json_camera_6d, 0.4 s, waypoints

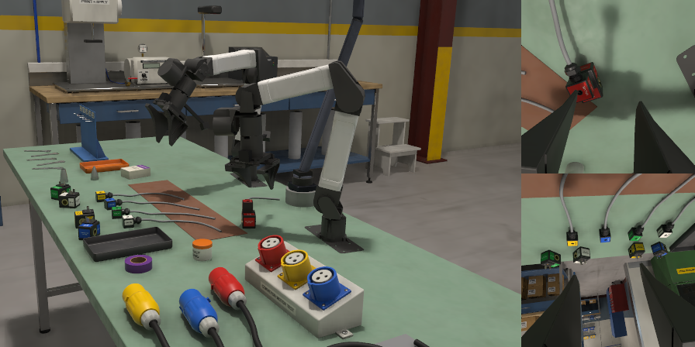R -289 -100 1740, -47 85 -25, 70 18 -69, 64. L 1 29 1536, 4 96 26, 91 8 -42, 62. Camera 1381, 2 -97 -25
{"right": {"position": [-0.289, -0.100, 1.740], "rotation": [0.538, 0.502, 0.677, 0.699, 0.183, -0.691], "gripper": 0.064}, "left": {"position": [0.001, 0.029, 1.536], "rotation": [0.422, -0.255, 0.870, 0.906, 0.076, -0.417], "gripper": 0.062}}

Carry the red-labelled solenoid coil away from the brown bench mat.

{"right": {"position": [-0.289, -0.100, 1.740], "rotation": [0.537, 0.502, 0.678, 0.700, 0.183, -0.690], "gripper": 0.064}, "left": {"position": [-0.025, 0.030, 1.531], "rotation": [-0.020, -0.134, 0.991, 1.000, 0.014, 0.022], "gripper": 0.062}}
